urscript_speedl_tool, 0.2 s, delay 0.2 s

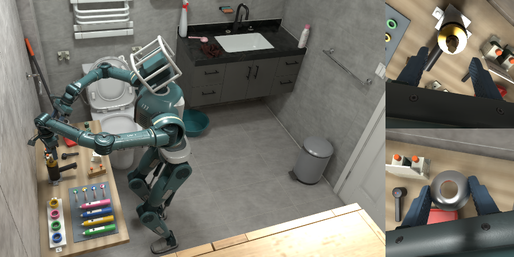R -645 1353 1547, -46 77 -45, -70 0 72, 53. L -575 1319 1274, 3 100 0, -68 2 74, 60. Base. Camera 1492, 6 65 76, 100 -9 0

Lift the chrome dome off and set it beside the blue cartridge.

speedl(in_tool([-0.155, 0.116, 0.068, -0.05, -0.02, 0.01]), a=5) # right
rq_move(155) # right
speedl(in_tool([0.000, 0.000, 0.000, 0.00, 0.00, 0.00]), a=5) # left
rq_move(115) # left
set_base([0.000, 0.000, 0.00])
